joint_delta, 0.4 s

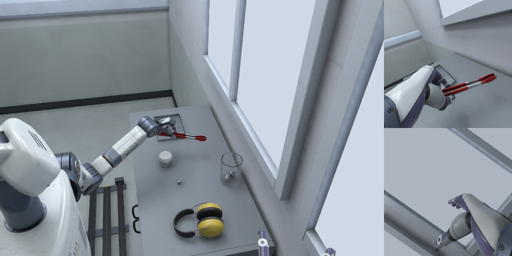R joints 35 31 0 134 28 -59 110, 543 -202 1443, 59 79 17, 78 -61 12, 96, tips 15 -12 123, 21 106 124, 4 106 125, -13 107 122, -28 104 102. L joints 0 39 35 87 13 -57 52, 479 720 1012, 45 8 -89, -27 -94 -23, 7, tips 15 -29 124, 16 -57 125, 7 -45 63, -10 -43 56, -22 -42 51. Torso joints 822. Base. Camera 290 -492 1953, 18 79 -59, 98 -22 0

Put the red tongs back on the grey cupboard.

R498500501500500501500500 L555448519403448493600493t500493498i501505498m500501501r500500500l500500500 B500500500
